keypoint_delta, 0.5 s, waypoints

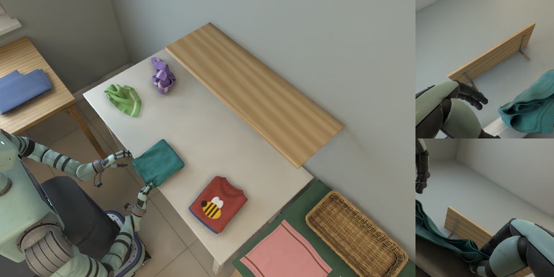R -256 1264 508, 52 10 85, 7 -99 7, 4, tips 13 26 105, 14 42 105, 6 43 108. L -384 1252 626, 81 52 27, -42 84 -35, 59, tips 12 -4 105, 17 -76 106, 3 -76 105. Base. Camera 1276, 0 86 51, 100 0 0

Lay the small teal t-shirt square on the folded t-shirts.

R500500500501496500500505500t502522492i502488496m499490494 L494559460543446537505399508t500507500i500494500m500494500
